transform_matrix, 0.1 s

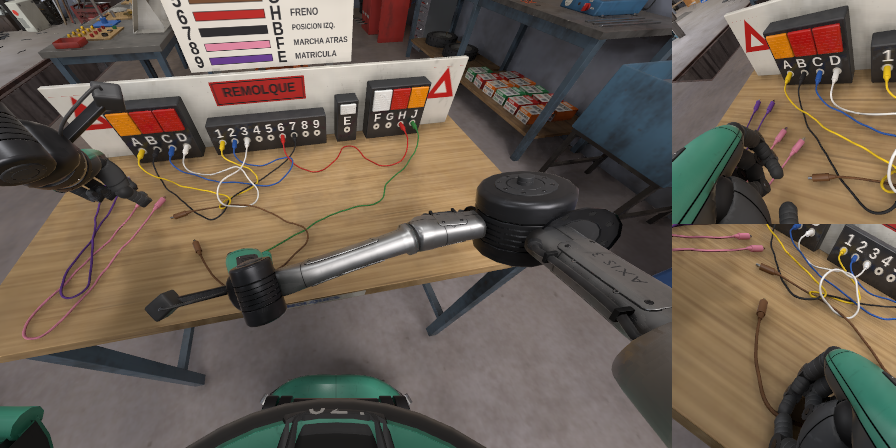R 317 188 -3, -8 24 -97, 94 35 1, 0, tips 18 39 107, 19 52 108, 6 45 63, -10 42 57, -22 42 52. L 437 355 139, 19 -16 -97, -63 -77 0, 13, tips 17 -27 107, 17 -66 108, 6 -44 74, -10 -40 66, -21 -39 60. Base. Head 0 46. Camera 128 0 452, 61 0 -79, 0 -100 0
right matrix: -0.337 0.938 -0.078 0.317 0.907 0.346 0.241 0.188 0.253 0.011 -0.967 -0.003; gripper: 0.000; thumb: 0.018 0.039 0.107; index: 0.019 0.052 0.108; middle: 0.006 0.045 0.063; ring: -0.010 0.042 0.057; little: -0.022 0.042 0.052
left matrix: 0.749 -0.635 0.189 0.437 -0.615 -0.773 -0.159 0.355 0.247 0.003 -0.969 0.139; gripper: 0.013; thumb: 0.017 -0.027 0.107; index: 0.017 -0.066 0.108; middle: 0.006 -0.044 0.074; ring: -0.010 -0.040 0.066; little: -0.021 -0.039 0.060
base: 0.000 0.000 0.000
head: 0.000 0.799

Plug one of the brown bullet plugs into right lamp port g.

right matrix: -0.337 0.938 -0.078 0.317 0.907 0.346 0.239 0.188 0.252 0.010 -0.968 -0.005; gripper: 0.009; thumb: 0.018 0.027 0.107; index: 0.017 0.067 0.107; middle: 0.006 0.045 0.069; ring: -0.010 0.041 0.062; little: -0.022 0.040 0.056
left matrix: 0.749 -0.635 0.189 0.437 -0.615 -0.773 -0.160 0.355 0.248 0.003 -0.969 0.139
